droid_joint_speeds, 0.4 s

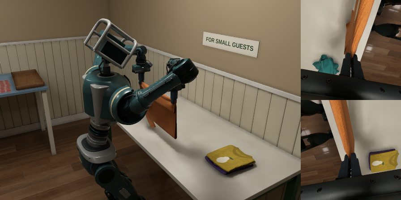R joints 141 39 -120 119 -53 78 155, 350 -143 320, 0 0 -100, 100 2 0, 4. L joints 139 57 -117 122 -61 90 150, 348 232 321, 0 1 -100, -100 -1 0, 4. Torso joints 411. Base. Camera -415 -1232 874, 46 80 -38, 87 -49 0

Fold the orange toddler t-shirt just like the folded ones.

[0.29, 0.14, 0.16, 0.26, 0.27, 0.15, 0.17, 0.98, 0.27, 0.16, 0.18, 0.26, 0.30, 0.23, 0.21, 0.99, 0.001, 0.000, 0.000, 0.000]
